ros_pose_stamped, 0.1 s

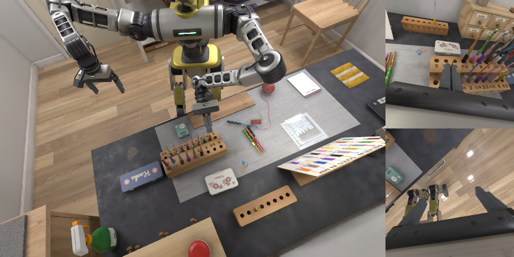R 323 -336 254, 0 0 -100, 0 -100 0, 110. L 447 92 129, 85 20 -49, 22 -98 0, 1. Base. Camera 822 113 835, -47 -12 -87, -6 99 -10
right_pose: {position: {x: 0.3228, y: -0.3357, z: 0.2535}, orientation: {x: 1.000, y: 0.000, z: 0.000, w: 0.000}}
right_gripper: {position: 0.1100}
left_pose: {position: {x: 0.4473, y: 0.0918, z: 0.1292}, orientation: {x: -0.856, y: -0.096, z: -0.504, w: 0.058}}
left_gripper: {position: 0.0008}
base: {forward: 0.0000, left: 0.0000, turn_left: 0.000}

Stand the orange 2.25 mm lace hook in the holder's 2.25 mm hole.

right_pose: {position: {x: 0.3229, y: -0.3357, z: 0.2536}, orientation: {x: 1.000, y: 0.000, z: 0.000, w: 0.000}}
left_pose: {position: {x: 0.4473, y: 0.0915, z: 0.1226}, orientation: {x: -0.857, y: -0.096, z: -0.503, w: 0.057}}
left_gripper: {position: 0.0002}
base: {forward: -0.0001, left: 0.0001, turn_left: 0.000}
